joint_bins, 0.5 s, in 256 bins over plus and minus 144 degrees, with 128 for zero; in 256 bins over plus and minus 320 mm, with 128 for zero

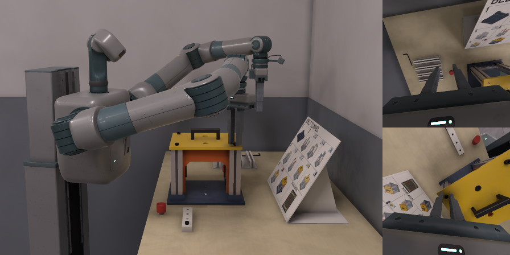R joints 107 7 -82 94 -72 99 -153, 517 70 220, 0 0 -100, -88 47 0, 20. L joints 141 55 -127 90 117 -97 40, 564 450 278, 0 0 -100, 21 -98 0, 42. Torso joints 552. Base. Camera 720 -1487 580, -22 96 -20, 97 22 0

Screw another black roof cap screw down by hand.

132 128 123 128 131 124 169 0 128 128 128 128 128 128 128 83 128 128 128 128
